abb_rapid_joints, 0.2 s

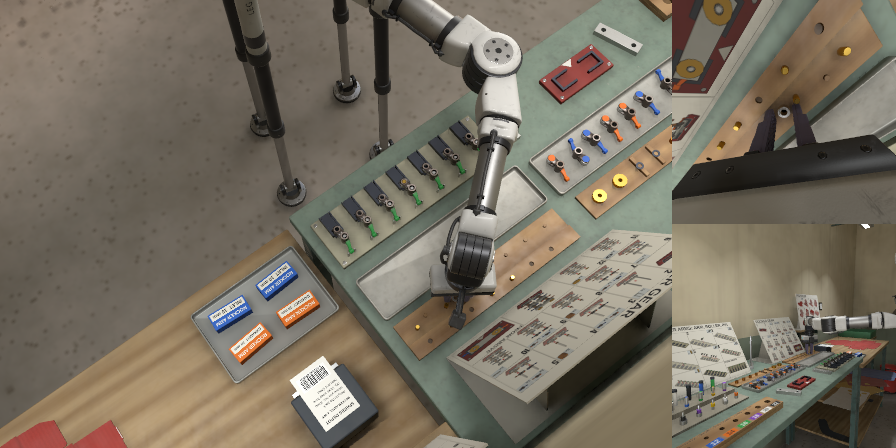R joints -34 83 88 73 -83 -90 -16, 857 -26 876, 0 0 -100, -38 -93 1, 24. Torso joints 668. Base. Camera 1161 -326 2236, -36 10 -93, 40 92 -5
MoveAbsJ [-34.3,83.1,88.3,73.0,-83.3,-89.7,-16.3], vmax, fine, tool0;
g_MoveTo 24.1;
Set_torso [667.8];
Set_base [0.0,0.0,0.0];

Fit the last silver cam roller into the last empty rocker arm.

g_MoveTo 13.1;
